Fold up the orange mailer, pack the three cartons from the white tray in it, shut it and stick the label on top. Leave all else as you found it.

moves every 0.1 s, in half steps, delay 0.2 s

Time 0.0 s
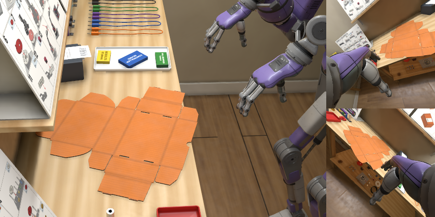C538 R560691575500600500405500468096t515488623i521606624m504606625r487607622e623694619 L570677483500600500595500532096t515512623i521394624m504394625r487393622e649664455

hold
B501501499
B503504496
B505507493
B508511489
B511515485
B514519481
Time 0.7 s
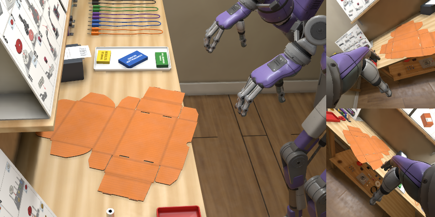C538 R559691575500600500405500469096t515488623i521606624m504606625r487607622e623694618 L568677482500600500595500531096t515512623i521394624m504394625r487393622e648664454

B516522478
B519526475
B520528473
B522530470
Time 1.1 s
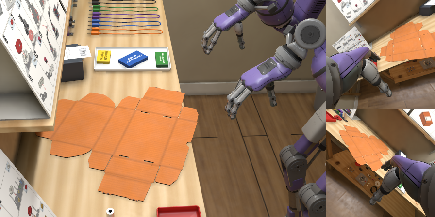C538 R557691571500600500403500474096t515488623i521606624m504606625r487607622e623694611 L561676479500600500597500526096t515512623i521394624m504394625r487393622e639664446

B525532467
B526534465
B527536464
B528537463
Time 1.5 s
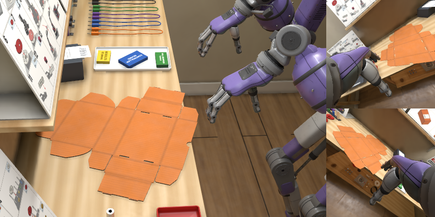C538 R553691565500600500401500483096t515488623i521606624m504606625r487607622e622694600 L549676473500600500599500517096t515512623i521394624m504394625r487393622e623664434

B529538462
B529538461
B529538461
B529538462
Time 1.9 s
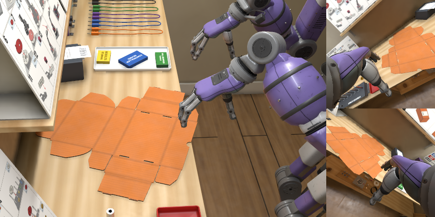C538 R547691559500600500400500494096t515488623i521606624m504606625r487607622e620694585 L533677468500600500600500506096t515512623i521394624m504394625r487393622e602664420

B529538462
B528537463
B527536464
B525533466
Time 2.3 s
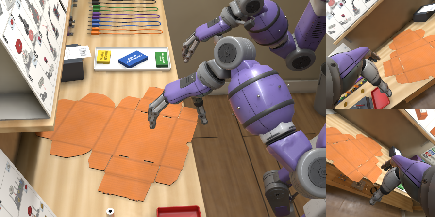C538 R540691553500600500400500505096t515488623i521606624m504606625r487607622e615694571 L516677464500600500600500495096t515512623i521394624m504394625r487393622e579664409

B524531468
B522529470
B520527473
B518524476
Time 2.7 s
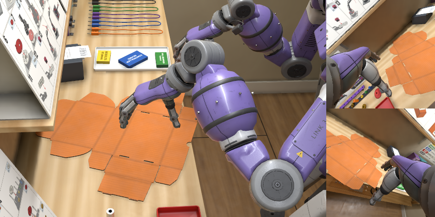C538 R534691549500600500401500515096t515488623i521606624m504606625r487607622e610694559 L500677463500600500599500485096t515512623i521394624m504394625r487393622e558664402

B515521480
B512517483
B510514486
B507510490
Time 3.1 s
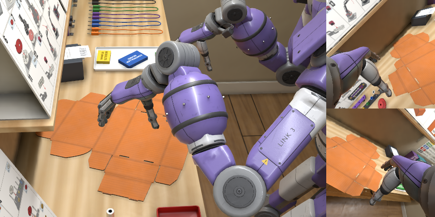C538 R528691546500600500403500523096t515488623i521606624m504606625r487607622e606694551 L488677462500600500597500477096t515512623i521394624m504394625r487393622e542664397

B505507494
hold
hold
hold
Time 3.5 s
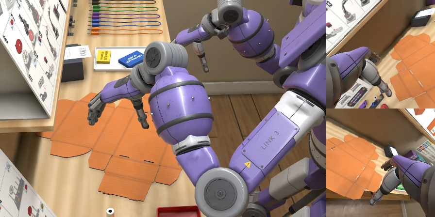C538 R526691545500600500403500526096t515488623i521606624m504606625r487607622e603694547 L484677463500600500597500474096t515512623i521394624m504394625r487393622e535664396

hold
hold
hold
Lm500501500
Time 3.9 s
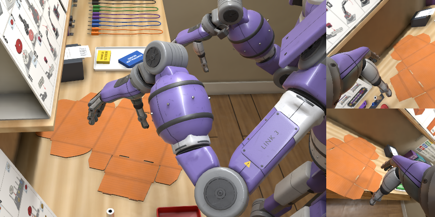C538 R526691545500600500403500526096t515488623i521606624m504606625r487607622e603694547 L484677463500600500597500474096t515512623i521394624m504394625r487393622e535664396

Li498500500m500515500r500508501
Li496500500m500547485r500538496
Li495500500m501555465r502563471
Lm502541453r502553450
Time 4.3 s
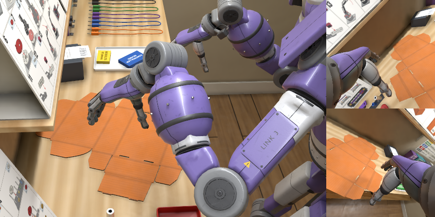C538 R526691545500600500403500526096t515488623i521606624m504606625r487607622e603694547 L484677463500600500597500474096t515512623i521394624m504398625r488395622e535664396

Li498500500m502517465r503527454
Lm501505483r501505473
Lr500500491
Lr500499496
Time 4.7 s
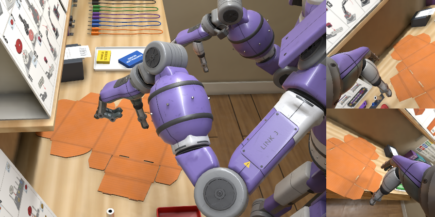C538 R526691545500600500403500526096t515488623i521606624m504606625r487607622e603694547 L484677463500600500597500474072t515512623i516396624m506455580r490460577e535664396

Rm500499500 Lm500500499
Ri498500500m500485500r500492501
Ri496500500m500453485r500462496
Ri495500500m501445465r502437471
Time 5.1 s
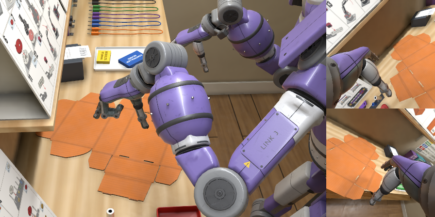C538 R526691545500600500403500526096t515488623i521606624m504605625r487606622e603694547 L484677463500600500597500474072t515512623i515394624m506456575r490460567e535664396

Rm502459453r502447450
Ri498500500m502483465r503473454
Rm501495483r501496473
hold
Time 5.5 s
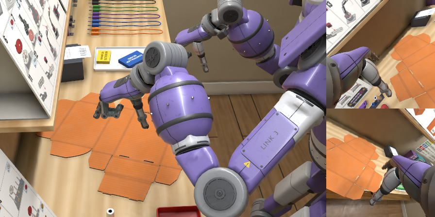C538 R526691545500600500403500526072t515488623i516604624m505546584r489541583e603694547 L484677463500600500597500474072t515512623i515394624m506456574r490460567e535664396

Rr500501496
R496504493t500505501i500495501m500500499 L501506507500508500500t500495501i500505501
R491514481500500503500t500511501i500489501r500500499 L506518522500522500500t500489502i500510502
R489520472501500504500t500512501i500488501e516504491 L506528532500534500500t500488501i500512501
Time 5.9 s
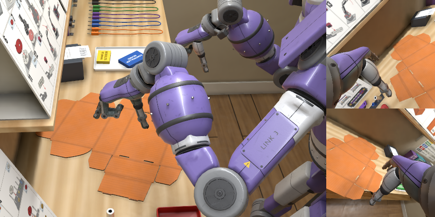C538 R526691545500600500403500526072t515488623i515605624m506543575r490540567e603694547 L484677463500600500596500474072t515512623i515395624m506456574r490460567e535664396

R495522467502500506500t500511499i500487495e521500506 L506532534500538500500t500489499i500513495
R500520466502500506500t500510494i500487487e523500509 L506530534500536500500t500490494i500511491
R504522465500500506500t500512486i500487483e527502495 L507532536500536500500t500489488i500512484
R505520464500500506500t501511484i500497492 L507530536501536502500t501489484i500505492
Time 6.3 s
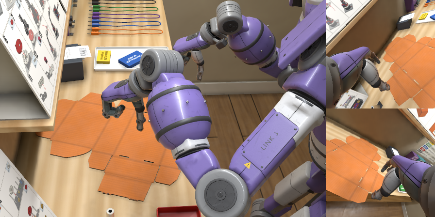C538 R524696539497600501403497526048t515503624i516587623m506544574r490540566e606694546 L485682469500600500588500452048t515497624i516412623m506456574r490460567e536665396

R508522464501500504500t500504491i501498495 L506530534503536500500t500496491i500503493
R511522467502500506500t499502497i500499499 L508532533502536499500t500497495i500501498
R513524470502498506500t499505500i500493498m500500498r500500498 L506532532500536500500t499496500i500505499m500500499r500500499
R512526468501498504500t500502499i500499500m500500499r500500499 L506534532500538500500t500499498i500501498m500500501
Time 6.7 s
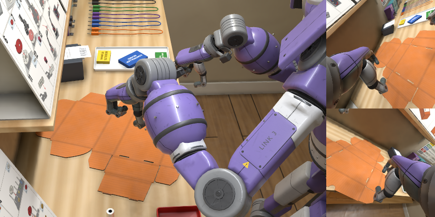C538 R526700531493600502404493526032t516514609i516579609m506544574r490540566e611695543 L486689477500600500572500430033t516486610i516420610m506456574r490460567e536667397

R508528469500500506500t501506499i501496499m500500498r500500498 L504534529501536502500t500497500i501503498m500500499
R505528472500500506500t501499498i500503499m500500501r500500501 L504536526501536502500t500493499i501507497m500500497r500500497
R503530473501500504500i500502499 L504538526502536499500t500498498i500501499m500500499r500500501
R503532473501500504500 L504540526502536499500t500502498i499497500m500500501r500500501
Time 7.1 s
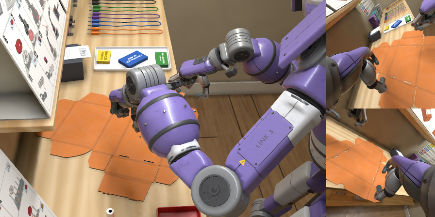C538 R527706525489599503404489525026t516519608i516575608m506544573r490540564e619695540 L487696483500600500550500414028t516483609i516424608m506456574r490460566e535668400

R503532476501500504500 L504542523500536500500
R503532479502500506500 L504540520500536500500i500497500
R501534480502500506500 L504542520500536500500i500499500
R501534480500500506500 L504542517500536500500
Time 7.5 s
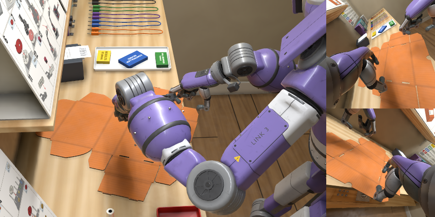C538 R528712520486599504404486525029t516516607i516578608m506544574r490540566e624694537 L489705488500600500525500403029t516483607i516423608m506456574r490460566e533669404

R503536482500500506500 L503544516500538500500
R502536485501500504500e514496507 L502542514501536502500
R502538485501500504500e509496513 L502544514500536500500
R502536485501500504500e505498515 L503550516500532500500
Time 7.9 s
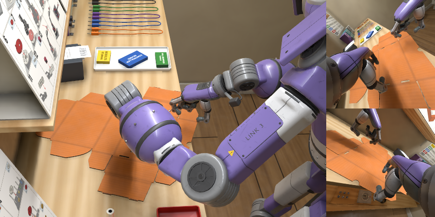C538 R528720516482598505405482525029t516516607i516578608m506544574r490540566e628693535 L489714492500600500498500400029t516484607i516422607m506456574r490460566e531670410

R501538483e502500509 L504560520500528500500
R499528487 L503558516500518500500
R500512494 L501548507
L500540497497500503500
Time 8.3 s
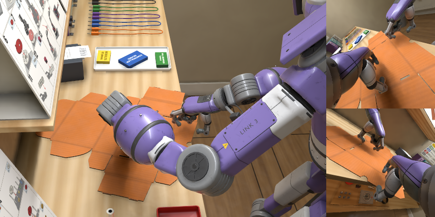C538 R528727512480598506405479525029t516516607i516578608m506544574r490540566e629693537 L490726496501600500476500403029t516484607i516422607m506456574r490460566e529671418

L496538490493500504500
L497534487493500504500
L497534487
Lt499502501
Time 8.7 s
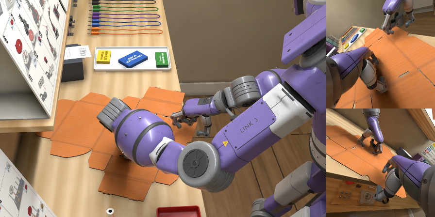C538 R529728512480598505405479525029t516516607i516578608m506544574r490540566e629693536 L490731496499600498474498403029t517483606i516422606m506456574r490460566e530672421

Li499501503
Lt499503501
Li499502504
Lt498504501
hold
Lt498504501i499501504
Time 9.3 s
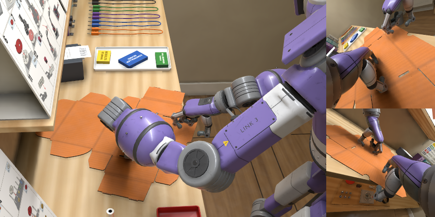C538 R529728512480598505405479525029t516516607i516578608m506544574r490540566e629693537 L490731496498600498474498403029t516483606i516422606m506456574r490460566e530673421

R492500499 Li499501504
R490500501 Li499501504
Li499500505
hold
Lt498503501
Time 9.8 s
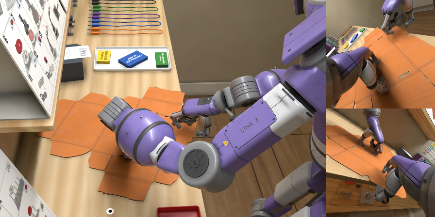C538 R528728512480598505405479525029t516516607i516578608m506544574r490540566e629693536 L490731496498600498474498403029t516484607i516423606m506456574r490460566e530673421

Lt498503501
R494510502 Li499499505
R491522505
R490518506 L497538484493500498500i499498505
R488508505 L499540480492500499500
R484500503 L499542480492500499500
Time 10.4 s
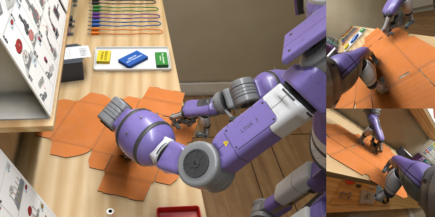C538 R528730512480598505405479525029t516516607i516578608m506544574r490540566e629693537 L490731496498600499474498403029t516484607i516423607m506456574r490460566e530673421

R481500503 Lt497503500i498497505
R484500503
R487498503
R489492502504500510500
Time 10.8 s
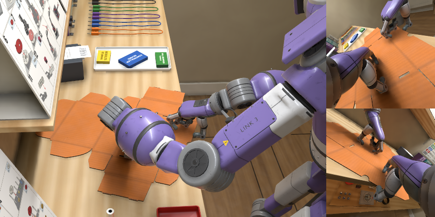C538 R526731513480598505405479525030t516515607i516578608m506544574r490540566e627694537 L490731496498600498474498403029t516484607i516423607m506456574r490460566e530672421

R491484502506500522500t499502499 Lt498504500
R493478501507500526500t499503499 Li499497505
R493474501506500529500
R490472501505500524500t499504499e520494499
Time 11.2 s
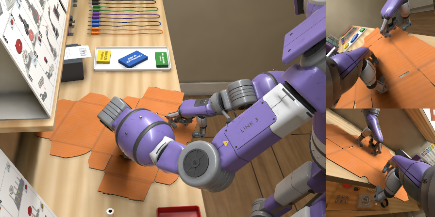C538 R525729514473596507407472524032t516514608i516578608m506544574r490540566e629693537 L490731496498600498475498403029t516483607i516422607m506456574r490460566e530672421

R486472502504500517500e507498502 Lt498505500
R478472506501500502500t500504498
R473472508495502485500t500505498 Li499496506
R465474509493502474500t500505497
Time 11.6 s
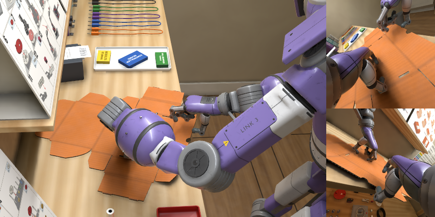C538 R524724514458590511413457523032t515514608i516578608m506544574r490540566e634692536 L489731496498600498475498403029t516483607i516422607m506456574r490460566e530673421

R461478507492500470500e418516513 Li498496506
R460484509492500470500t500504498e410512525 L501542483
R461488510494500471500e415506518 L500542484
R456492514496500480500t501502499e428504509 L500542484493500501500
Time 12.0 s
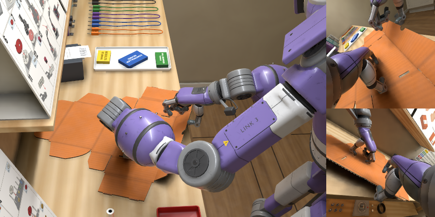C538 R521719515473596507407472525029t515517607i516578608m506544574r490540566e623694538 L489731496498600498475498403030t515484607i516422607m506456574r490460566e530672421

R449496518e441500517 Lt499504499
R446510523t500500499e453496522 L498542483
R444522530t500499500 Li498495506
R447532530
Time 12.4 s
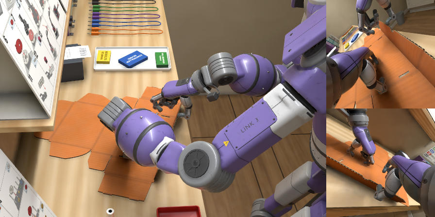C538 R514716517486599503404486525027t516519606i516578608m506544574r490540566e608695541 L489731496497600499475498403030t515484607i516423607m506456574r490460566e530673421

R456536528500498500500i500498500
R487522522500486500500t499502500 Li498494506
R521502521500474500500t499504500i500496499m500500498r500500498
R552494526500464500500
